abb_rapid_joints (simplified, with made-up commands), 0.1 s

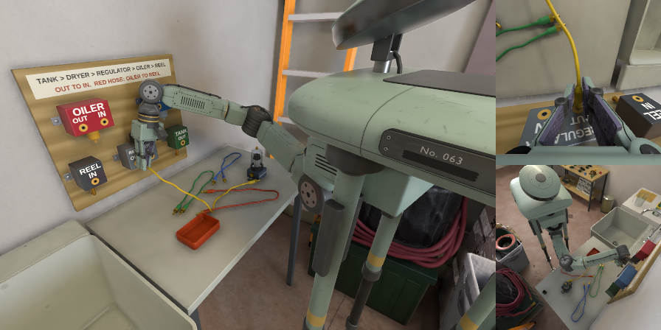R joints 14 101 -71 81 102 -95 53, 726 323 180, 3 28 -96, -32 91 25, 13. Torso joints 608. Base. Camera -76 476 577, 70 -52 -49, -60 -80 -1
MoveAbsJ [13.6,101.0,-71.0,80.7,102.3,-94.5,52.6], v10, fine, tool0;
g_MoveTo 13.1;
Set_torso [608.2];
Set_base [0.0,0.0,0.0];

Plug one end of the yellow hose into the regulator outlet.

MoveAbsJ [12.7,100.9,-71.5,78.8,100.9,-93.9,51.6], v80, fine, tool0;
g_MoveTo 0.3;
Set_base [-0.1,0.0,0.0];
